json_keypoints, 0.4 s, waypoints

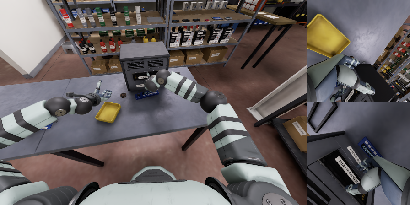R 679 19 128, 97 24 -2, -2 0 -100, 58, tips 13 4 105, 18 75 106, 4 75 105, -11 75 102. L 574 272 159, 98 -11 14, -14 3 99, 75, tips 12 5 105, 17 -82 107, 3 -84 105, -10 -84 103. Base. Camera 130 -1 571, 61 -2 -79, -4 -100 0
{"right": {"points": [562.7, -9.2, 130.8, 680.3, 19.1, 166.8, 678.4, 18.8, 89.0], "thumb": [12.6, 4.5, 104.6], "index": [18.0, 74.9, 105.8], "middle": [3.7, 74.8, 105.4], "ring": [-10.6, 75.4, 102.0]}, "left": {"points": [455.9, 285.1, 141.8, 567.5, 273.0, 205.7, 580.5, 270.3, 111.3], "thumb": [12.4, 5.2, 104.8], "index": [17.3, -81.6, 106.5], "middle": [3.3, -84.0, 104.9], "ring": [-10.4, -83.9, 102.5]}, "base": [0.0, 0.0, 0.000]}

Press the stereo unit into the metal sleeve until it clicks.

{"right": {"points": [568.4, -8.4, 131.5, 686.0, 20.0, 168.4, 684.1, 19.7, 88.7], "thumb": [12.7, 3.4, 104.5], "index": [18.0, 75.7, 105.7], "middle": [3.7, 75.7, 105.3], "ring": [-10.6, 76.3, 101.9]}, "left": {"points": [455.9, 285.1, 141.8, 567.4, 273.0, 205.4, 580.4, 270.2, 111.7], "thumb": [12.3, 5.2, 105.2], "index": [17.7, -83.9, 105.0], "middle": [3.3, -83.4, 104.7], "ring": [-10.5, -83.7, 102.5]}, "base": [0.2, 0.2, 0.000]}
